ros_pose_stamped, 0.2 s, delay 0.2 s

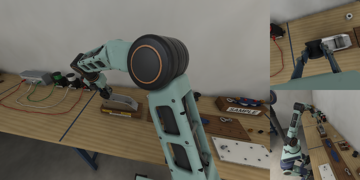R 470 443 178, 44 0 -90, 2 -100 2, 50. Base. Camera 4 152 616, 76 15 -64, 20 -98 0
pose: {position: {x: 0.4696, y: 0.4428, z: 0.1783}, orientation: {x: 0.974, y: 0.013, z: 0.224, w: 0.005}}
gripper: {position: 0.0502}
base: {forward: 0.0000, left: 0.0000, turn_left: 0.000}

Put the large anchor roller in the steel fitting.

pose: {position: {x: 0.4704, y: 0.4423, z: 0.1671}, orientation: {x: 0.982, y: 0.010, z: 0.189, w: 0.004}}
gripper: {position: 0.0406}
base: {forward: 0.0001, left: 0.0000, turn_left: 0.000}
